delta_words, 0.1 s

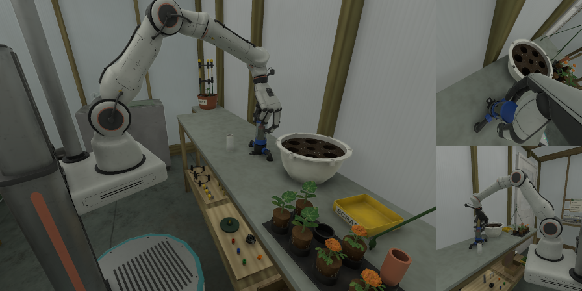R 207 303 925, -22 94 28, 57 35 -74, 63, tips 22 24 177, 34 109 178, 9 109 177, -14 57 94, -30 56 84. Base. Camera 455, -1 41 91, 100 2 0

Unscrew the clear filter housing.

R left 1 down 2 tipnear 1 cw 28t500500500i500501500m500500500r500500500l500500499 B500500500
